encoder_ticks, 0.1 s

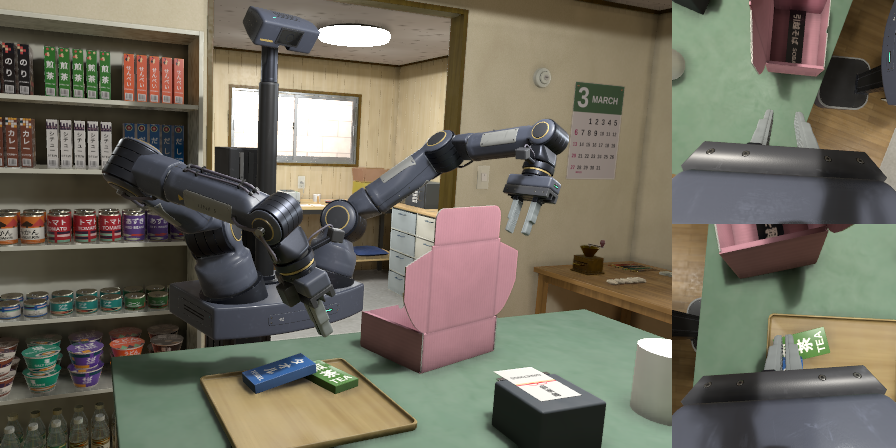R joints 46 46 60 87 -36 66 -66, 521 -217 89, 5 44 -89, 99 -11 0, 4. L joints 30 39 44 51 -23 97 -86, 559 297 241, 0 -41 -91, -100 0 0, 30. Torso joints 513. Base. Camera 1290 -824 417, -77 62 -14, 63 78 4
2569,2575,2726,3040,1639,2796,1294,4,2386,2497,2551,2629,1790,3150,1068,30,513,0,0,2048

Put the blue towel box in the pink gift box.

2609,2570,2739,3038,1655,2799,1265,44,2387,2497,2551,2630,1790,3150,1068,30,513,0,0,2048
